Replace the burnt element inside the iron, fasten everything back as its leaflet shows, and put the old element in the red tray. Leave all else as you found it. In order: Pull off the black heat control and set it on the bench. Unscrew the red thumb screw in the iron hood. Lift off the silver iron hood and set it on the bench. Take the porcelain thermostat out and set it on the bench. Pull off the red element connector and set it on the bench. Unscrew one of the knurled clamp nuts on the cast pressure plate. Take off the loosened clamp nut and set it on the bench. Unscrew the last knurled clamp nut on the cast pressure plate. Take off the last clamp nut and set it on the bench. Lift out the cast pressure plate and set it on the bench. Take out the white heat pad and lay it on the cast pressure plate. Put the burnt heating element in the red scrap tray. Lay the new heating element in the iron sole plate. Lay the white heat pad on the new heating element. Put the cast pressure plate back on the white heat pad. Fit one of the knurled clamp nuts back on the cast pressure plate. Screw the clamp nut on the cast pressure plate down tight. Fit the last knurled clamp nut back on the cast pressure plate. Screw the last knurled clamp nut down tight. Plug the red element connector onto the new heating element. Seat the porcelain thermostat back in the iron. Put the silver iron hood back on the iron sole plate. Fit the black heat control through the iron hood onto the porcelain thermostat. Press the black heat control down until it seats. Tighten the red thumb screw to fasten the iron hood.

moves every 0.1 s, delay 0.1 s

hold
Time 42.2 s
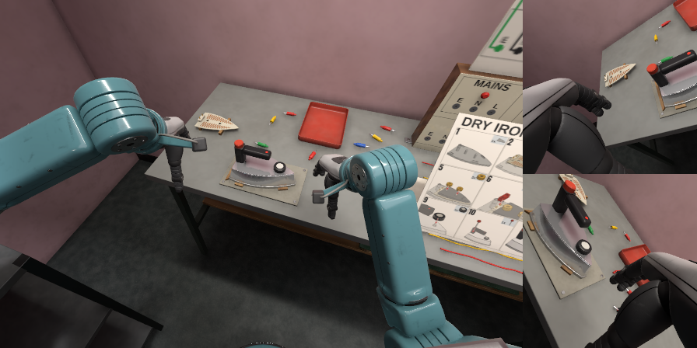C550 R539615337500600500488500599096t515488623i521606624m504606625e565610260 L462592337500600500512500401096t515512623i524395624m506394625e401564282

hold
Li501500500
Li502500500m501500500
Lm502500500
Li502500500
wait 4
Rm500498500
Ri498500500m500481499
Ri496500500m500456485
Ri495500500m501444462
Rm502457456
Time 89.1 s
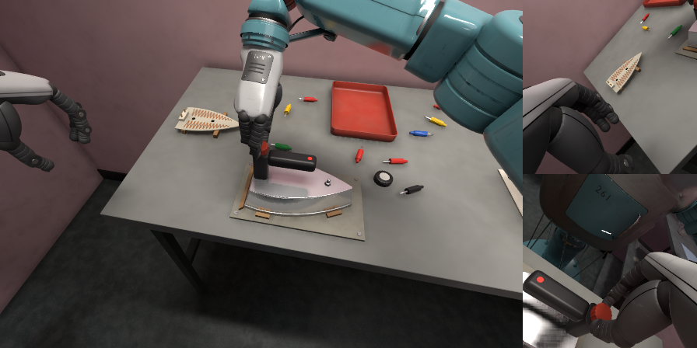C550 R502567325499600500490499401010t516529624i515563626m506544562e556526312 L433560315499600501469500405042t515482624i524425625m506425625e376548252

R501500500501482499500e484490497
hold
hold
hold
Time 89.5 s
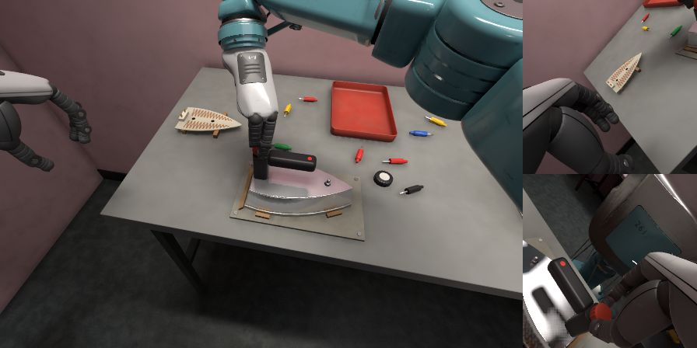C550 R502567326499600500515500401010t516529624i516563626m506544562e552524311 L433560315499600501469501405042t515482624i524425625m506425625e376548252

Rt500511497i501490497
Rt500502499i500497499
R500498500500502500500t500499500i500501500
R500497500500507500500t500499500i500501500
R500497501501526500500t500499500i500502500
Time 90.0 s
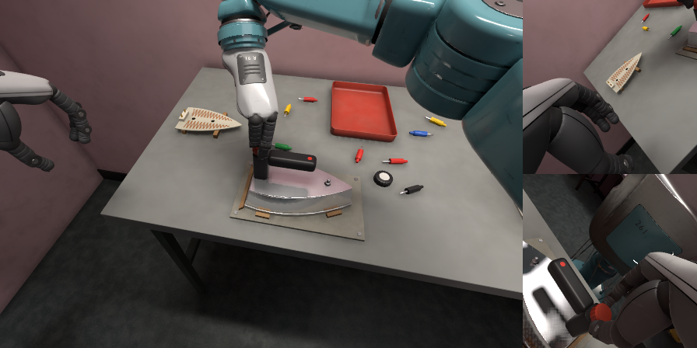C550 R502567326500600500513500401013t516527624i515565626m506544562e553524311 L433560315500600501469501405042t515482624i524425625m506425625e376548252

R500499501501545500500t500498500i500502500e542498503
R501500500500555500500t500496500i500505500m500500502
R501500500499557501500t500497500m500499506e558495496
R500499500499557501500i500503500m500500507
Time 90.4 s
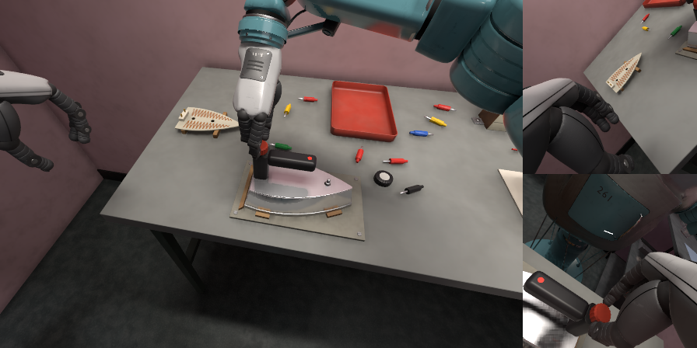C550 R502567326501600501461502408016t515525624i515568626m506544563e566523312 L433559314500600501469501405042t515482624i524425625m506425625e376548251

R500499500500557501500i500500499m500500506e551486486
R500499500500557501500m500500505
R500499499500556501500i500499500m500499504e536471479
R499500499500551502500e520461478
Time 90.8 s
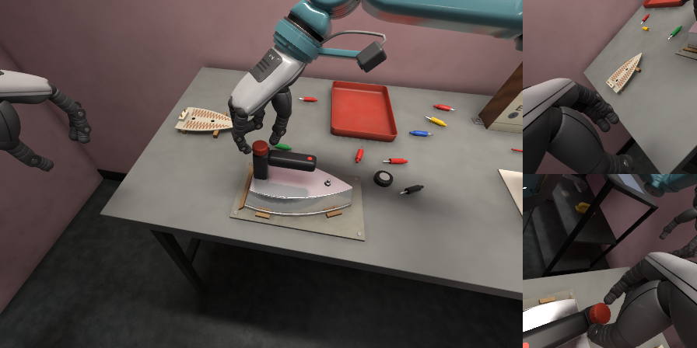C550 R502567326502600500403502477018t515524624i515570625m506543571e591514305 L433560315500600501469501405042t515482624i524425625m506425625e376548252

R499499500500545502500m500500502
R500499500500541501500e493450477
R500499500500539501500
R500499499500537500500
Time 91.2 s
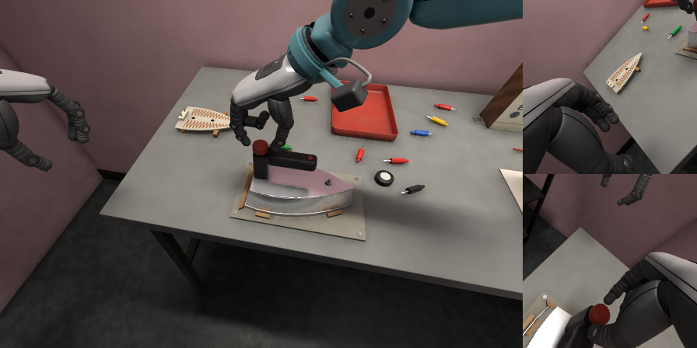C550 R502566326501600500408501540018t515523624i515570626m506543573e589494295 L433559314500600501469501405042t515482624i524425625m506425625e376548251

R500501499500538500500e477473487
R500501500500542500500e483494501
R500499501500546501500e480504509
R499499501501551500500e470504512
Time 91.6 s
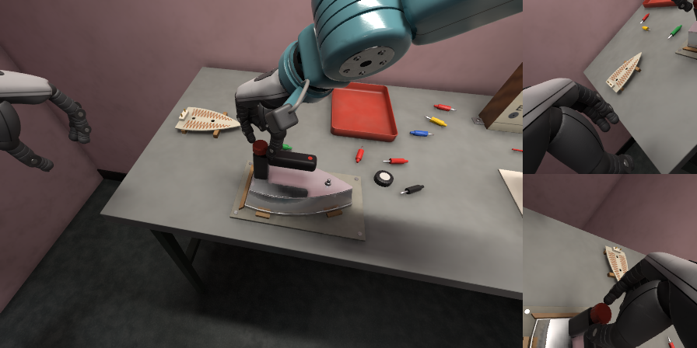C550 R502567325501600499446501584018t515523624i515570626m506543574e580488293 L433559314499600501469500405042t515482624i524425625m506425625e376548252

R499500500500554500500
R499500500500556500500e453504509
R500500500500557500500
R500501499500557499500
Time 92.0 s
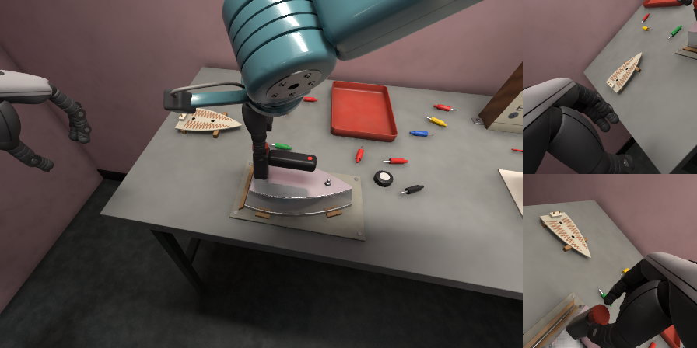C550 R502566326499600500521500598018t515523624i515570626m506543574e562489297 L433559315499600501469501405042t515482624i524425625m506425625e376548252

R499501499500557499500
R499500499499557500500e463522509
R500500499499555500500e477538519
R500501499499538500500e488534517
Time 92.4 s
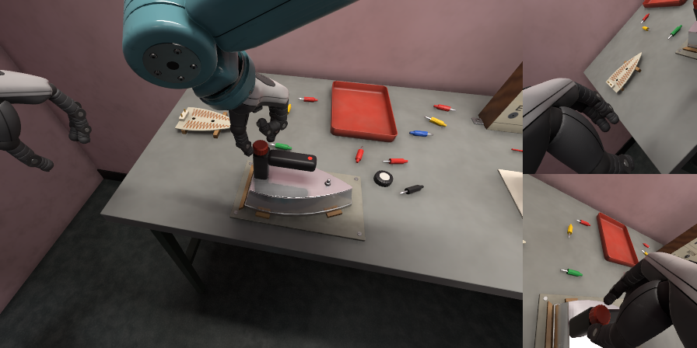C550 R502566326499600500586501551018t515523624i515570626m506543574e547499301 L433560315499600501469501405042t515482624i524425625m506425625e376548252

R500502499500516499500
hold
hold
hold
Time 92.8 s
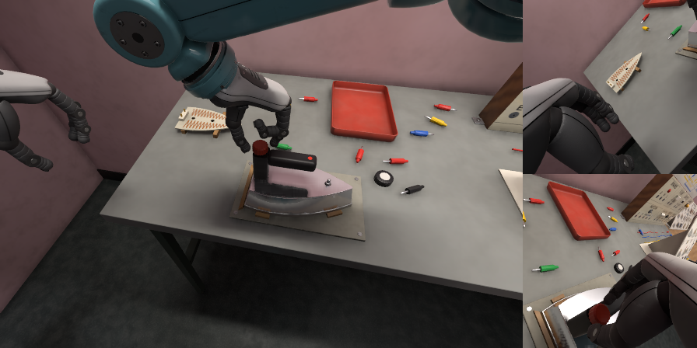C550 R502566325500600500596500529018t515523624i515570626m506543574e545502302 L433559314499600501469501405042t515482624i524425625m506425625e376548252

R500502501t500504500i500495500
R500504501i500494500e503507504
Rt500504500i500494500e504509505
R500501500500499500500t499504500i500494500
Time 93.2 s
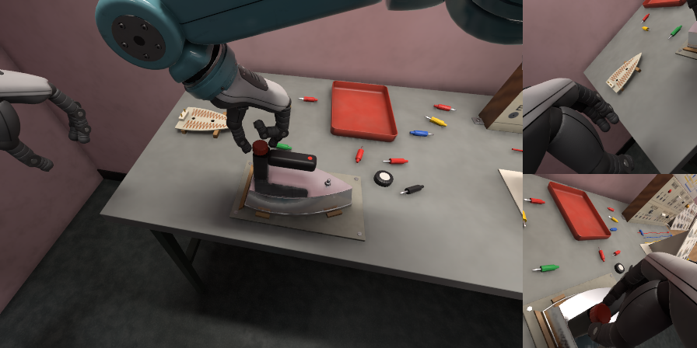C550 R502567326500600500596500529013t516527624i515566626m506543574e546505304 L433560315500600501469501405042t515482624i524425625m506425625e376548252

R500501500500498500500t500499500i500498499
R500500500500493501500t500505499i501493498
R500500500500475501500t501511497i502487496m500500497e513488497
R499500500500456500500t501516496i503484495
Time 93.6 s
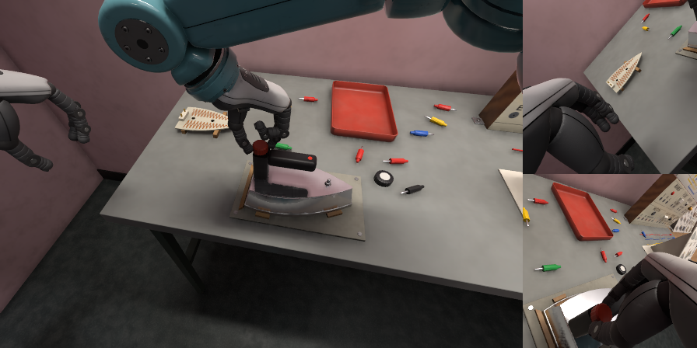C550 R502567326499600500593501537012t516527624i515564625m506543574e549503303 L433559314500600501469501405042t515482624i524425625m506425625e376548252

R499500500500446500500m500500497e533486498
R500500500500444500500i503484495m500500497
R500500500500443500500i502484495m500500497
R500500500500444500500m500500497e551502499
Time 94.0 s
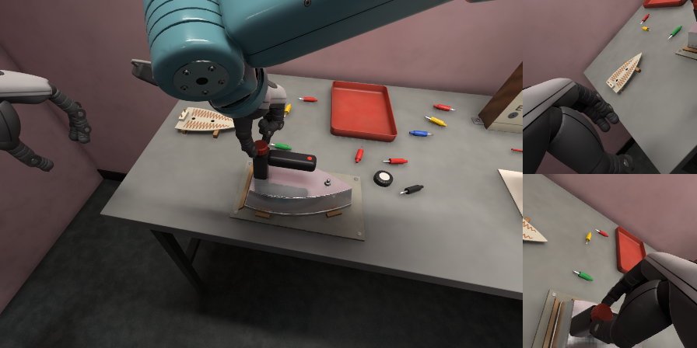C550 R502568326500600500540500592010t515529624i517564626m506543570e565500304 L433560315500600501469501405042t515482624i524425625m506425625e376548252

R500500499499444500500m500500497
R500500499499444500500
R500500500500446500500m500500497e547519496
R501500500500448500500
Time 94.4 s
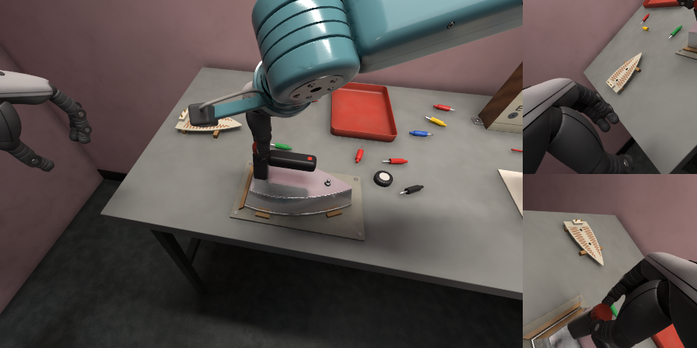C550 R502568326501600500460501592010t516529624i516564626m506543566e586505303 L433560315500600501469501405042t515482624i524425625m506425625e376548251

R501500499499451500500
R501500500499455501500m500501498
R500500500499456501500
R500500501499455500500e503538510
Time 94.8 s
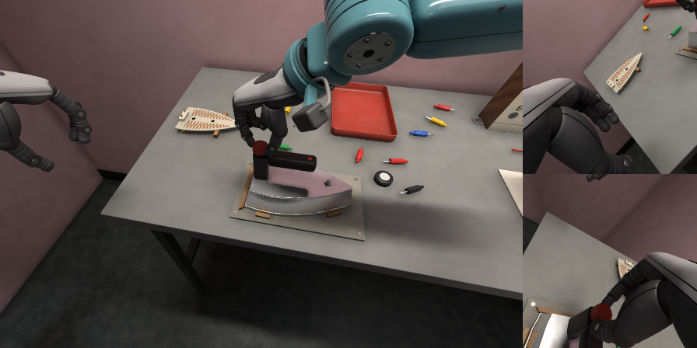C550 R502567326501600501410500544010t516529624i516564626m506544564e595514303 L433560315500600501469501405042t515482624i524425625m506425625e376548251

R500501501499454500500
R501501500499450500500
R501501500499446499500
R500501500499444499500
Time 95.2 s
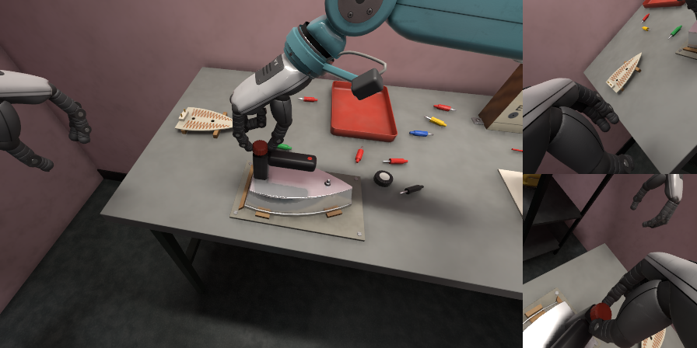C550 R502567326500600501403500476010t516529624i516564626m506544563e588528309 L433559315499600501469501405042t515482624i524425625m506425625e376548252

R500501500499443499500e450509513
R501501500500443499500
R501501500500443499500
R500501500500443499500e443489501
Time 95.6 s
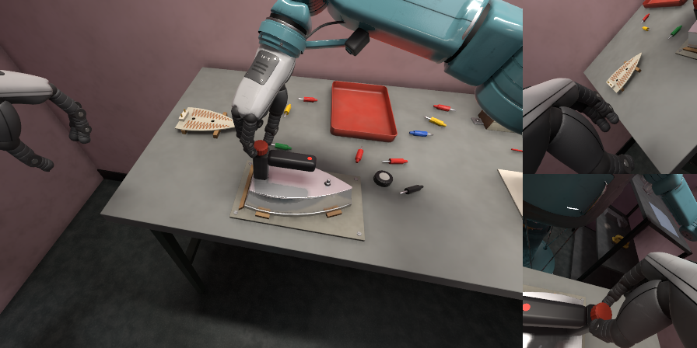C550 R502567326499600501452501412010t516529624i516564626m506544563e567531313 L433560315499600501469501405042t515482624i524425625m506425625e376548252

R500501500500444499500e448475495
R500500501500461499500
hold
R500501501500497499500
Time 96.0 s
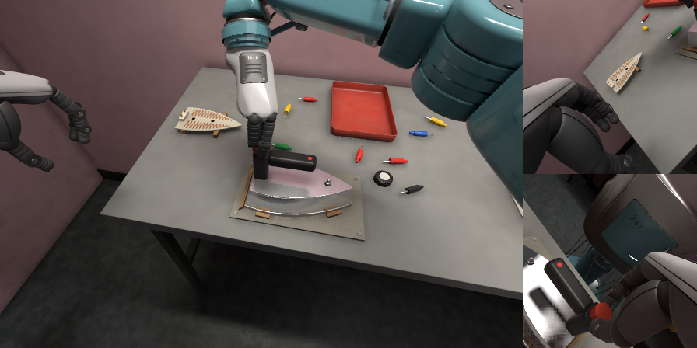C550 R502567326499600500515500401010t516529624i516564626m506544563e552525311 L433560315499600501469501405042t515482624i524425625m506425625e376548252

R500500500
hold
hold
Rt500508498i501490497
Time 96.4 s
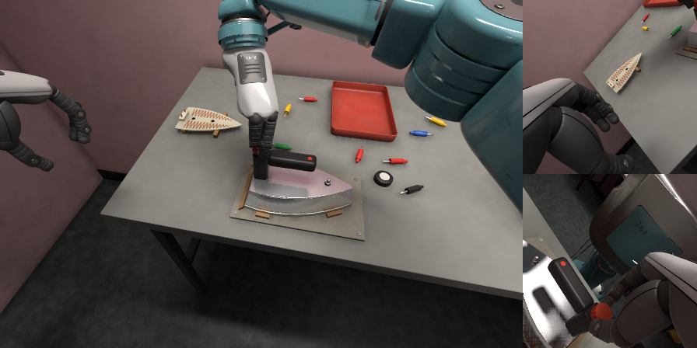C550 R502567326499600500515500401010t516529624i516564626m506544563e552525311 L433559315500600501469501405042t515482624i524425625m506425625e376548252

Rt500501500i500498500
R500499501500502499500t500499500i500501500
R500497501500508500500t500499500i500501500e505495500
R500497500501526500500t500498500i500501500
R501499500501544500500t500497500i500502500e542497503
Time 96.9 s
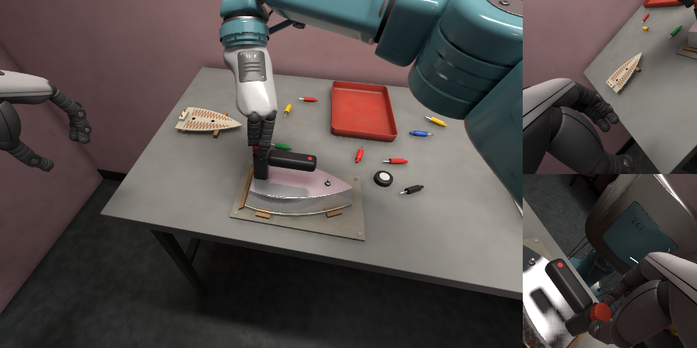C550 R502567326500600501499501400013t516527624i515567626m506544563e556524311 L433560315500600501469501405042t515482624i524425625m506425625e376548252

R501500500500554500500t500497500i500503500
R500500500499557501500i500504500e557496496
R500499500499557501500
R500499500500557501500t500499500i500501499m500499505e552486486
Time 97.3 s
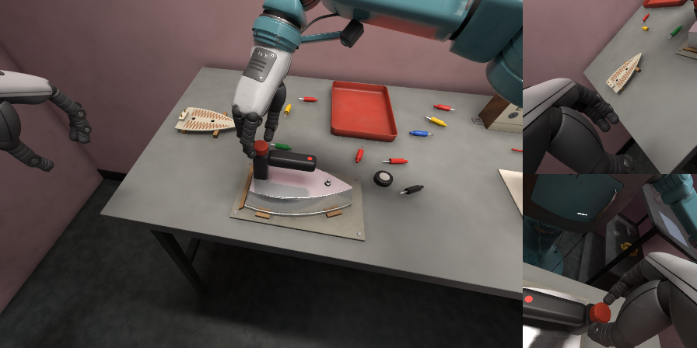C550 R502567326501600501427502431018t516525624i515571626m506544563e578522310 L433560315500600501469501405042t515482624i524425625m506425625e376548252

R500500500500557501500m500500506
R500500499500556501500m500501507e534471480
R500499499500551502500m500500506e520461478
R500499499500545502500i500499500m500499505e506453477
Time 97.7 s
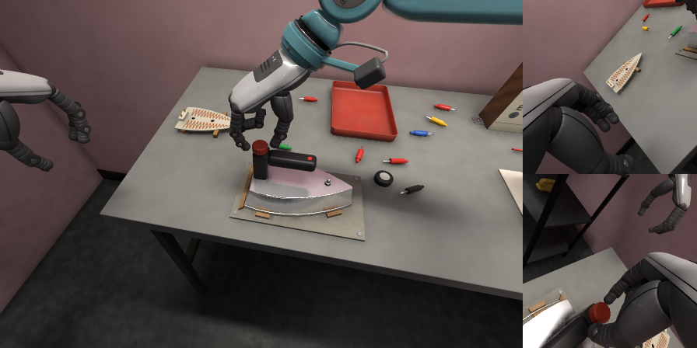C550 R502566326502600501400502504018t515524624i515571625m506544570e592509302 L433559314500600501469501405042t515482624i524425625m506425625e376548252

R500500500500542501500
R500499500500539501500m500500502
R500499499500537501500
R500500499500538500500e476472487
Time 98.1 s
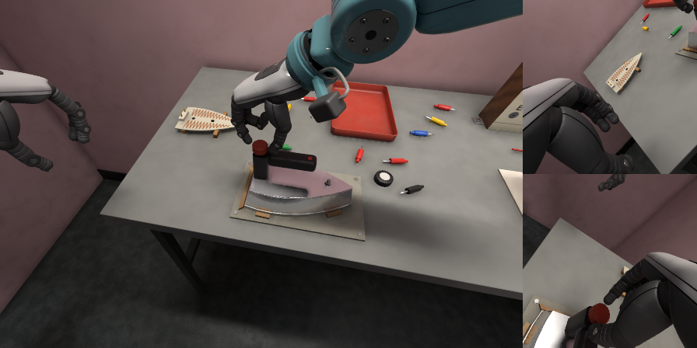C550 R502566326501600500418500558018t515524624i516570625m506543574e586489293 L433559314500600501469501405042t515482624i524425625m506425625e376548252

R500500500500542500500e481493501
R499500501500546501500e481504510
R499500501500550501500e472505512
R499500500500554500500
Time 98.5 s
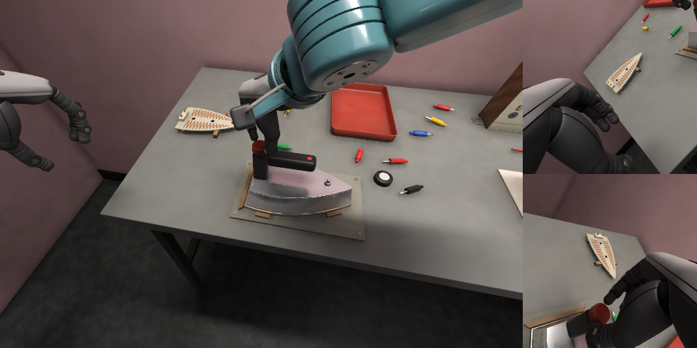C550 R502567326500600499470501595018t515524624i516570625m506544574e577488295 L433560315499600501469500405042t515482624i524425625m506425625e376548252

R499500500500557500500e452503508
R499500499500557499500
R500501499499557499500
R500500499500557500500
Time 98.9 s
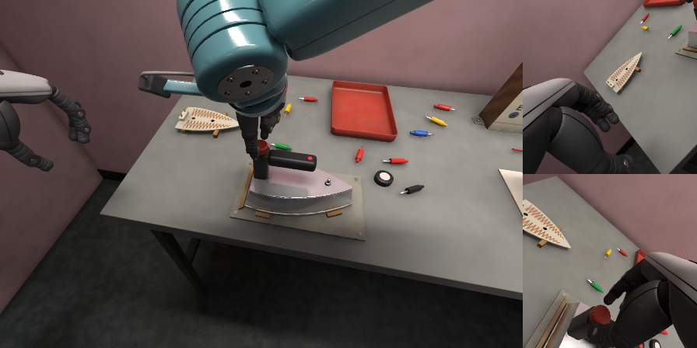C550 R502566326500600500550501587018t515524624i516570625m506544574e557490296 L433559314499600501469500405042t515482624i524425625m506425625e376548252

R500500499500557500500e465523510
R499500499500555500500e476539520
R500501499499538499500
R501502499499516499500e495517508
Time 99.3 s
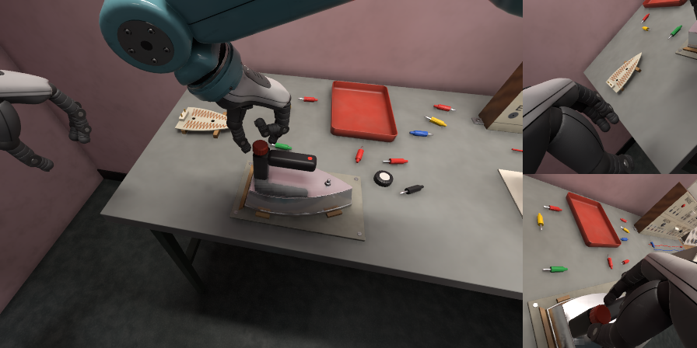C550 R502566326500600500595500532018t515524624i516570625m506544574e546501301 L433560315499600501469500405042t515482624i524425625m506425625e376548251

hold
hold
hold
R499501500t500504500i500497500
R499503501t500505500i500496500e501506503
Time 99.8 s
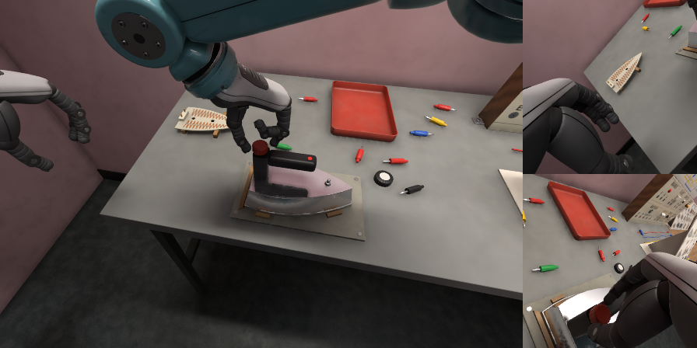C550 R502566326500600500596500529017t515524624i516570625m506544574e546503302 L433559315499600501469501405042t515482624i524425625m506425625e376548252

Re502509505
R500501500500499500500t500504500i500496500
R500500500500498500500t500499500i500496500e503505503
R500501500500493500500t500501500i500499500
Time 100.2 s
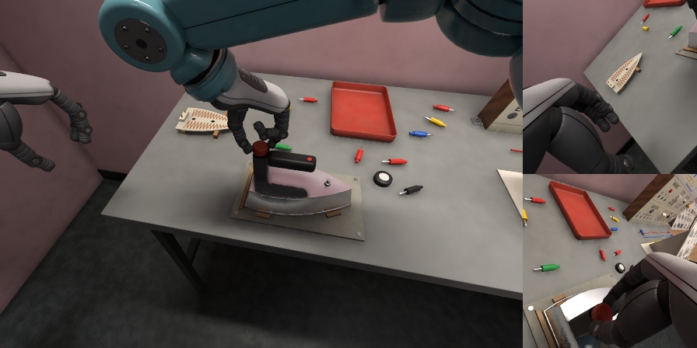C550 R502568326500600500595500530012t516528625i516566625m507544574e546506305 L433560315500600501469501405042t515482624i524425625m506425625e376548252

R500501500500475500500t500507498i501494498m500500499e513494500
R500500500500456500500t501514496i502489496m500500497
R501500500500446500500t501516495i502486495e535489500
R501499500500444501500m500500497
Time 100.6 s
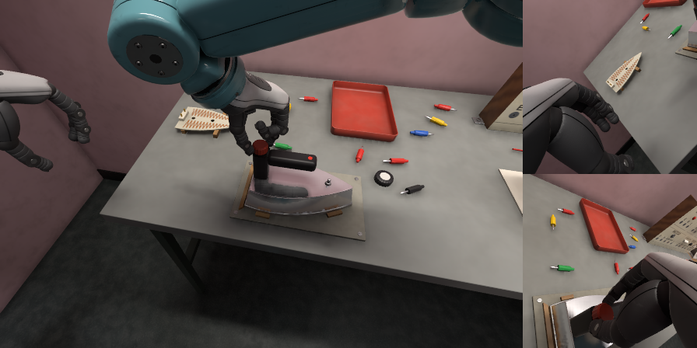C550 R502567325500600500573500568010t516529624i516564625m507544572e556502304 L433559314500600501469501405042t515482624i524425625m506425625e376547251

R500499500500443501500m500500497e547498500
R500499501500443500500t500515496m500500497
R500499501500444500500m500500497e553508497
R500499501500444500500m500500497
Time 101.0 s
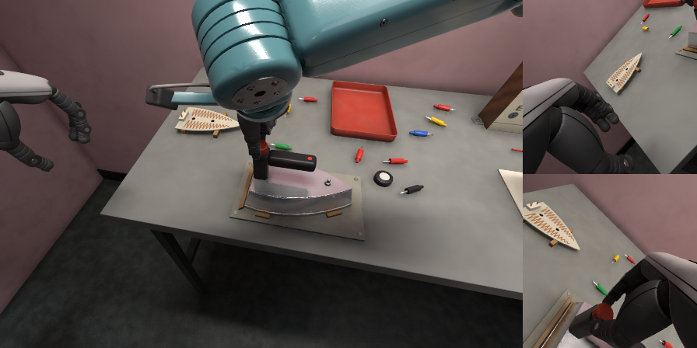C550 R502568326501600500499500600009t516529624i516564624m507544569e576504305 L433560315500600501469501405042t515482624i524425625m506425625e376548252

R501499501500445501500
R501499501499446501500m500500497e542522495
R500500501499449501500
R500499501500453501500
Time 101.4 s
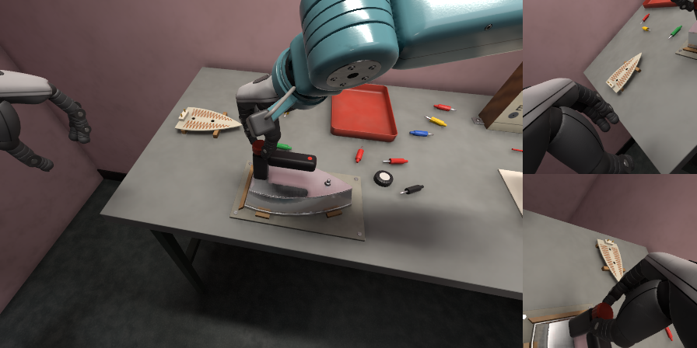C550 R502568325501600500428501569009t516530624i516565625m507544565e593512303 L433559315500600501469501405042t515482624i524425625m506425625e376548252

R500499502500455501500t499514496m500501498
R499499502499455501500e500535509
R500499502499454500500e490541513
R500499501499451500500
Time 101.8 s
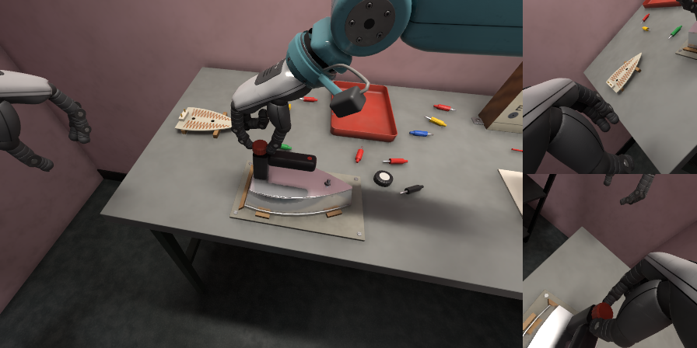C550 R502568326501600500400501510010t516530624i516565625m507545563e594525306 L433559315499600501469501405042t515482624i524425625m506425625e376548252

R499498501499447500500
R499498500499444500500
R499499500499443500500e448505513
R499500500499443500500e445496509
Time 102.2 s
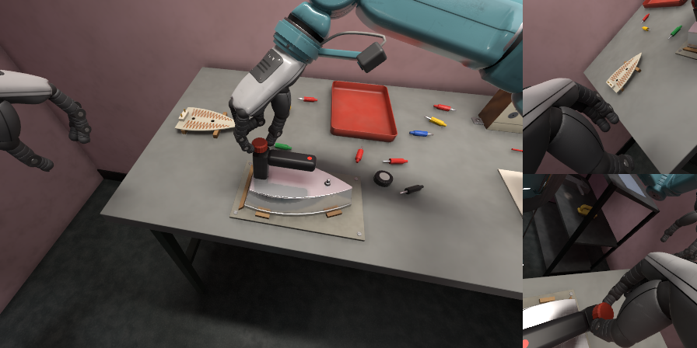C550 R502567326500600501422501437010t515530624i516565625m507545563e577532312 L433559315499600501469501405042t515482624i524425625m506425625e376548252

R499500499499443499500
R499500499500443499500e443485500
R499500499500446499500e450475494
R500498499500464499500
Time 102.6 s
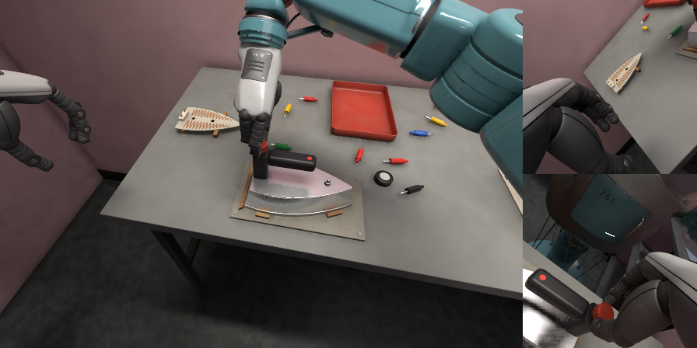C550 R502567326499600501493501400010t515530624i516565625m507545563e555526311 L433559314499600501469500405042t515482624i524425625m506425625e376548252

hold
R500500500500497499500t501511496i502488497
Rt501507498i501493499
R500500500t500505498i500495499
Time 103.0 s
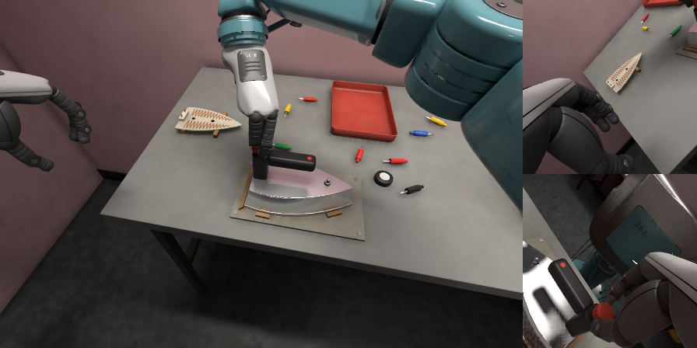C550 R502567326499600500516500401010t515530624i516565625m507545563e551524311 L433559315499600501469500405042t515482624i524425625m506425625e376548252

Rt500503499i500497499
R500501500500499500500t500501500i500499499e499495499
R500502500500498500500t500500501i501500500
Rt500499500i500501500
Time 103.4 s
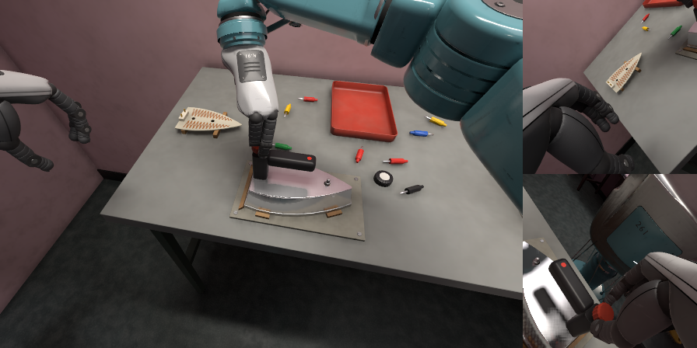C550 R502567326499600501517501401012t515529624i516566625m507545563e551523311 L433559315499600501469501405042t515482624i524425625m506425625e376548252

Rt500498500i500502500
Ri500503500
R500496500500504500500t500494500i500505500m500499504
R500489500500514500500m500500506
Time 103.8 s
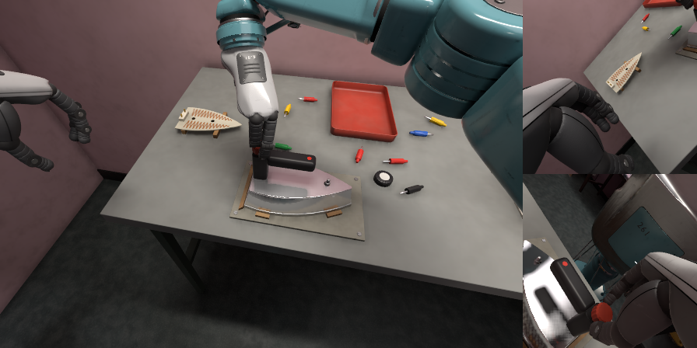C550 R502567326500600500517500401015t515527624i516569625m507545563e551523311 L433560315500600501469501405042t515482624i524425625m506425625e376548252

R501481500500526500500m500500506 L507500501
R504473501500540500500m500500506e536486500 L521500502500499500500
R512471502500549500500m500499505e554483497 L537501503500498500500
R524476502499553500500m499499504e570485491 L552501505500497500500
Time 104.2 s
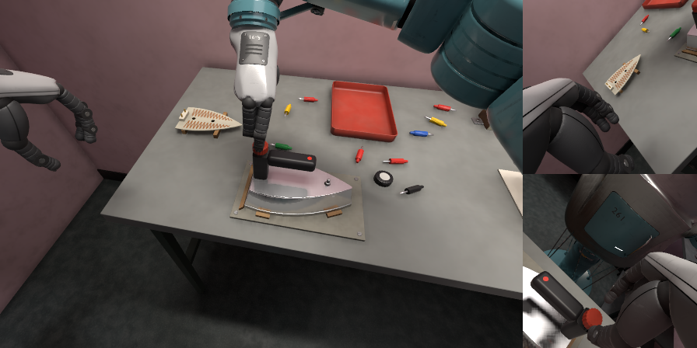C550 R503558326501600501473501404021t514522624i516572625m507544571e566518311 L438560315500600501470501405042t515482624i524425625m506425625e380549259

R538486504499554501500e581490483 L561501506500497500500
R553495506500554501500e588495471 L565500506500497500500e543490550
R562501506500554501500i499500500m500500501e587499460 L565501505500497500500e543478543
R565504506500554501500e579502451 L565501505500497500500e546475539
